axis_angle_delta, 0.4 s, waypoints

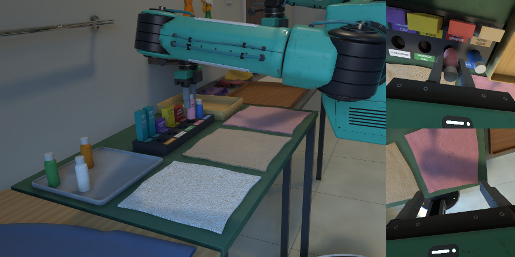R 431 -257 989, 0 0 -100, 0 -100 0, 110. L 630 -20 847, 0 1 -100, 10 -99 -1, 28. Base. Camera -68 942 1173, 55 -77 -33, -82 -57 -6

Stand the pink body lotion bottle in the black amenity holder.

right position: 0.0 0.1 0.0; rotation: -0.77 -0.63 -0.08 0.1
left position: 0.1 0.3 0.0; rotation: -0.96 0.25 0.14 0.4; gripper: 2.4
base: 0.0 -0.1 0.0
